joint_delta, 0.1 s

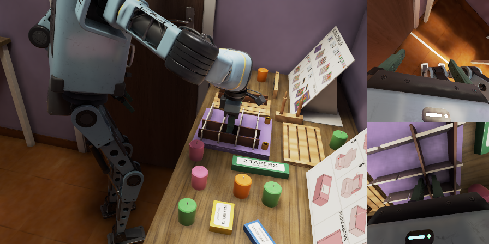R joints 80 76 -96 112 -107 66 78, 354 -410 844, 0 0 -100, -61 -79 0, 20. L joints -36 8 -10 109 0 -25 3, 138 196 638, 52 -16 -84, -18 -98 7, 110. Torso joints 492. Base. Camera -141 -1168 1447, 32 77 -55, 93 -37 3

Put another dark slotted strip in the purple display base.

R515512514518514526498500 B500500500
